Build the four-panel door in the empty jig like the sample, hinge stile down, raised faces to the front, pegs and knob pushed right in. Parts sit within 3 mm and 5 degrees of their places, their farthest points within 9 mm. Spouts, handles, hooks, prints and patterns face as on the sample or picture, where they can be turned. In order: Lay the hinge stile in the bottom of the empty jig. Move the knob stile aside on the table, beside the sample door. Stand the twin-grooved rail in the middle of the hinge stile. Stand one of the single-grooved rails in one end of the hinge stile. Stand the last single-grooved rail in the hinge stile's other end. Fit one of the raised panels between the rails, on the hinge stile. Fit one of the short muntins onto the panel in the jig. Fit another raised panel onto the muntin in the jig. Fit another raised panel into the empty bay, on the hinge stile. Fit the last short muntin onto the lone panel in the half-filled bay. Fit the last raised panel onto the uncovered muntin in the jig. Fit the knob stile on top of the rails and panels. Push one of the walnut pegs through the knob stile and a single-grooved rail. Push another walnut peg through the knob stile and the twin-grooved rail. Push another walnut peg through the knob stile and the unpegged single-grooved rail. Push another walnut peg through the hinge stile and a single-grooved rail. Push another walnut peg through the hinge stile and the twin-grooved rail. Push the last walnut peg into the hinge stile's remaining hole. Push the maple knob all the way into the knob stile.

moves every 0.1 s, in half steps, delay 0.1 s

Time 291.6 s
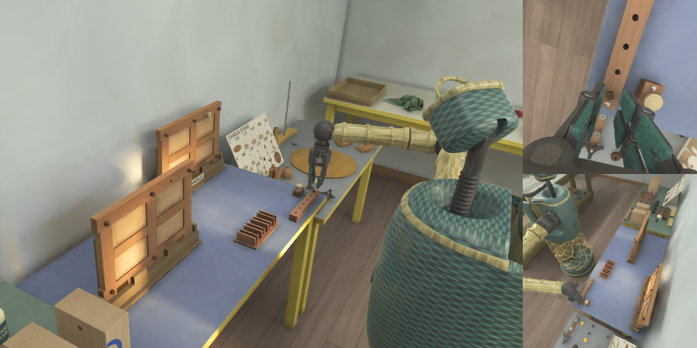C528 R579729679500600500411500545024e696666651

R498498496
hold
hold
hold
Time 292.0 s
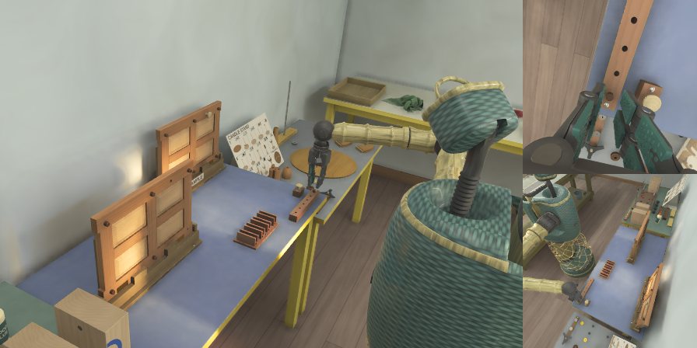C528 R578728678500600500411500545024e695665651

R500506502
R500512502
R500522500
R500528498
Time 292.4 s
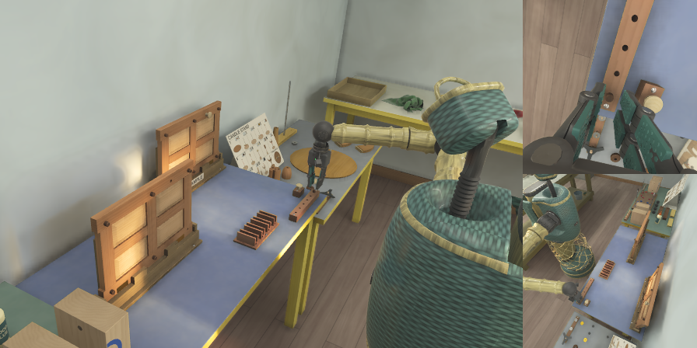C528 R578730679500600500411500545024e695666651

R500526498
R500520498
R500514498
R500506496
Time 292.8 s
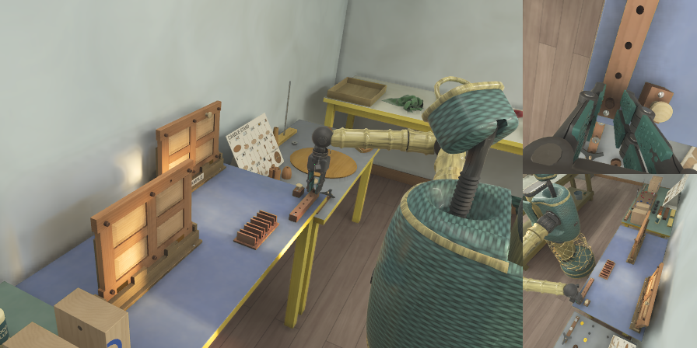C528 R579736679500600500411500545024e695666651

hold
hold
R498500498
hold
R500500498500500500476
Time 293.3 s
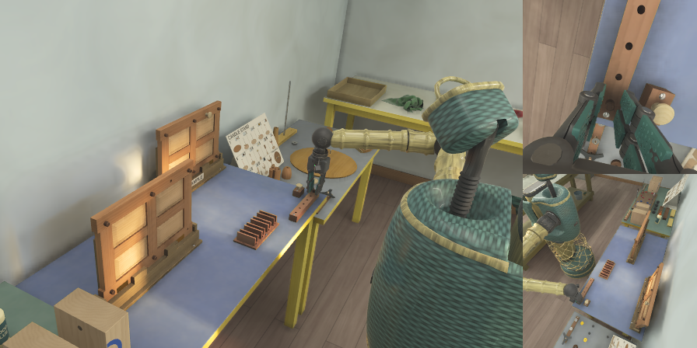C528 R578737679500600500411500545024e695666651

hold
R500498500
hold
hold
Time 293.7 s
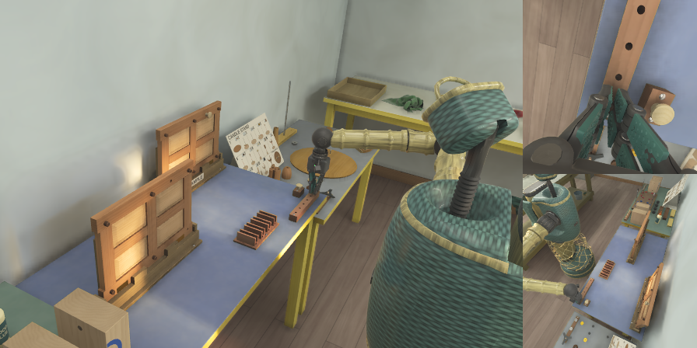C528 R578737679500600500411500545007e695666651

hold
hold
hold
R500500500
hold
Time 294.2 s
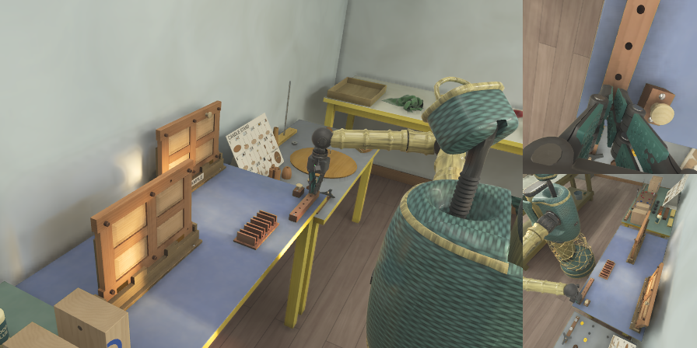C528 R578737679500600500411500545006e695666651

hold
hold
R500494498
R500486498
R500472498
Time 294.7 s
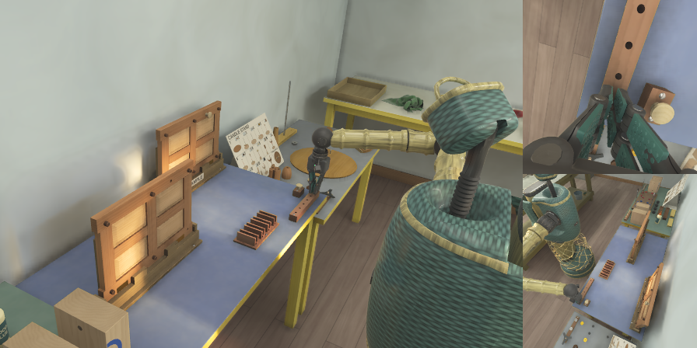C528 R578736679500600500411500545006e695666651

R500458498
R493444488502500506500
R481434475507500512500
R463444452511500517500
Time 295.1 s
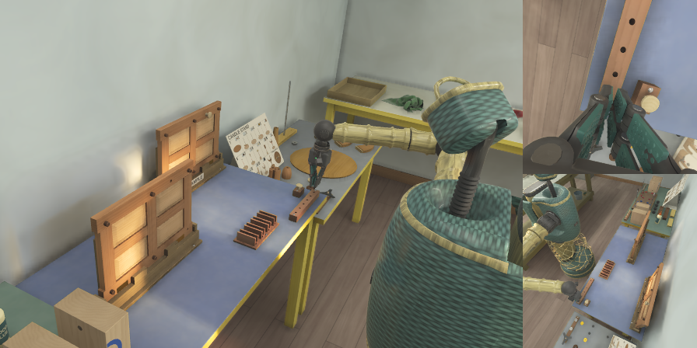C528 R578727677496600501411496545006e697667650

R446458431513500523500
R438474419513500527500
R435484413513500527500
R433494413513500527500
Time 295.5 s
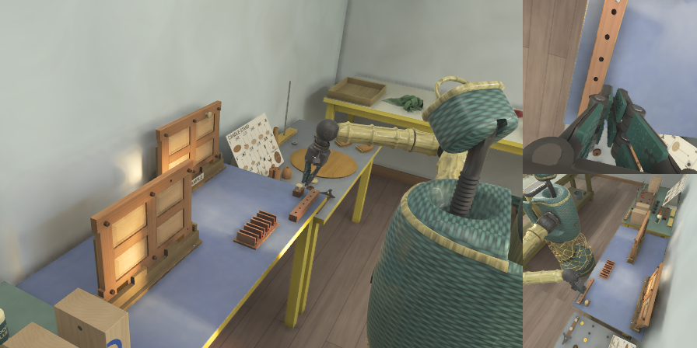C528 R566719663479597511413476544006e698668650

R431498416511500527500
R433502415512500529500
R435506417514500529500
R434510419514498529500e457464512
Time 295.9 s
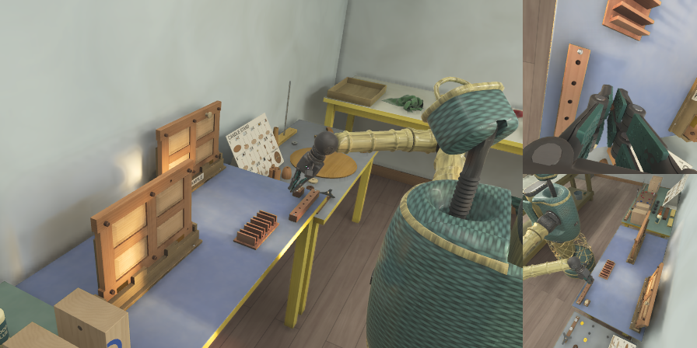C528 R552718644461589521421455541006e694663651

R432508420513498527500e443456515
R431508418513500527500
R431508418513500527500
R429512418513498527500
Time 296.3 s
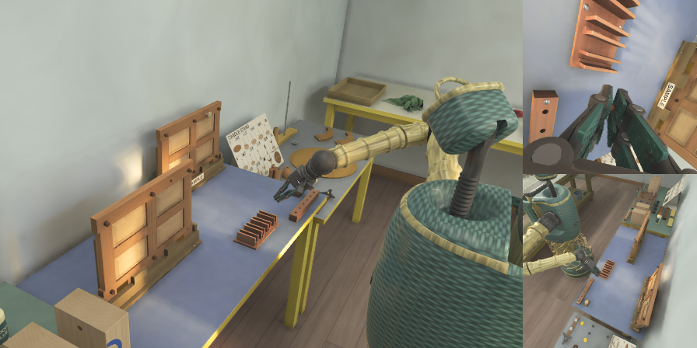C528 R537720627444577530432436535006e681652654

R430514420513498527500e380466512
R428514420513498527500e370482511
R428514420513498527500
R428514420513498527500
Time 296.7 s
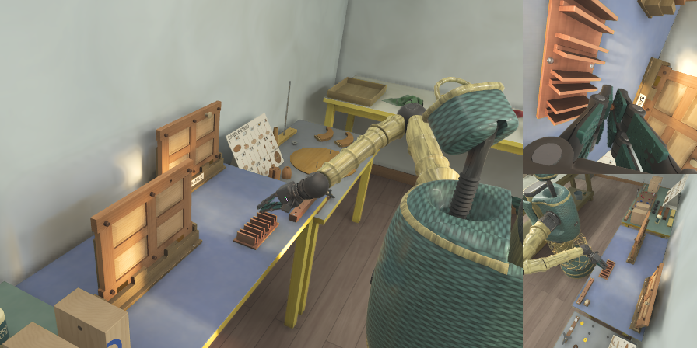C528 R522722610430561537446421528006e655644657

R426516422514500529500
R426516424514500529500
R426516424513498527500e350538474
R424516426515498527500
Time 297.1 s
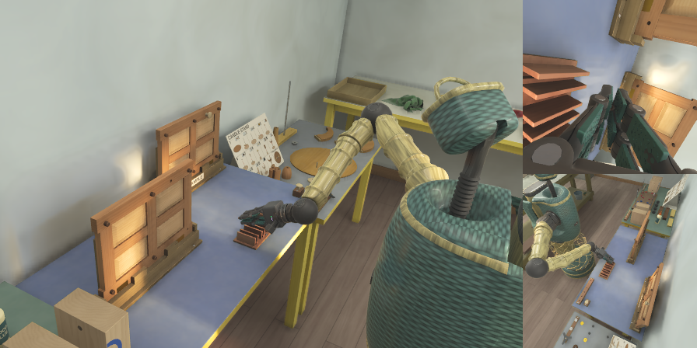C528 R506726593419541542463409519006e621645655

R422516430515500527500
R418514434513500527500
R415516441513500527500
R411514453515500527500
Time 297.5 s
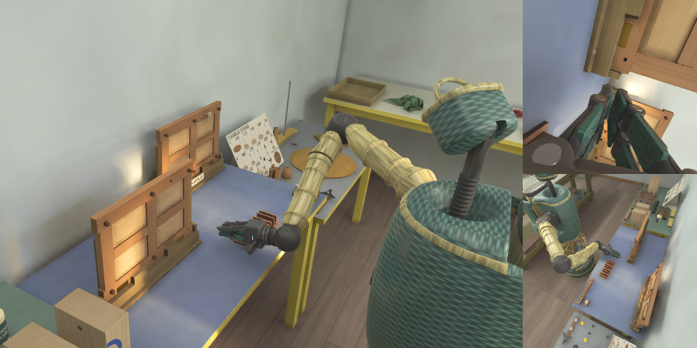C528 R489729578413520545483402509006e590654646

R410512467513500525500
R425508490509500518500
R448504507507498510500e479516487
R471500514
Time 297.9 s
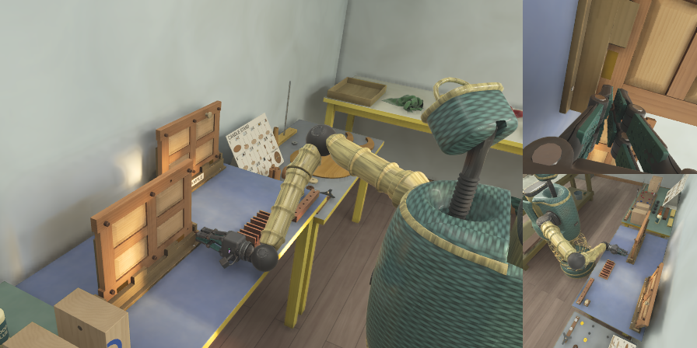C528 R471731573411502546499400501006e570663634

R489500511
R496500504
hold
hold
